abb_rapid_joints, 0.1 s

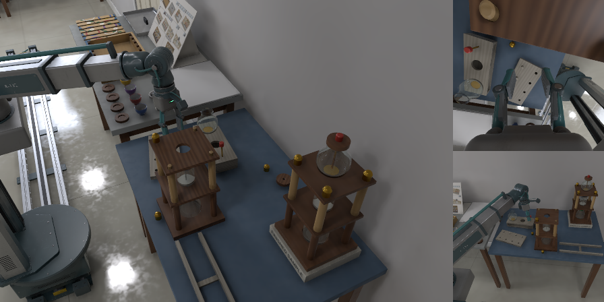R joints 36 101 100 101 -6 -95 40, 579 -414 257, 2 -14 -99, -97 -23 1, 44. Torso joints 587. Camera 297 -1339 1011, 34 66 -67, 89 -46 -1
MoveAbsJ [36.0,100.9,99.9,100.6,-5.9,-95.0,39.9], vmax, fine, tool0;
g_MoveTo 43.7;
Set_torso [587.2];

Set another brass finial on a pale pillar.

MoveAbsJ [34.3,95.0,103.1,103.7,-8.0,-89.4,53.7], vmax, fine, tool0;
